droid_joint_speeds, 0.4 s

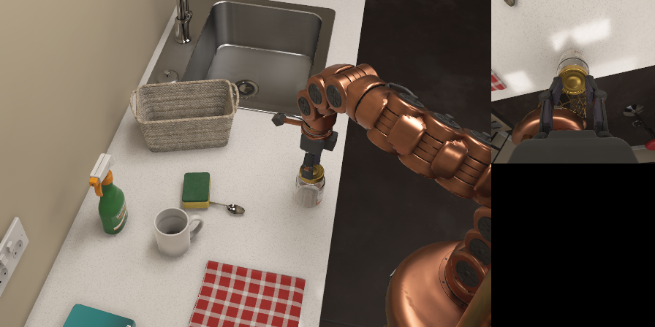R joints 1 2 -28 23 56 27 144, 458 183 120, 1 -1 -100, 54 -84 2, 42. Torso joints 589. Camera -269 870 1263, 54 -37 -76, -55 -84 2

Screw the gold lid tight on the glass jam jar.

[0.01, -0.01, 0.00, -0.01, -0.01, 0.01, 0.00, 0.57, 0.001]
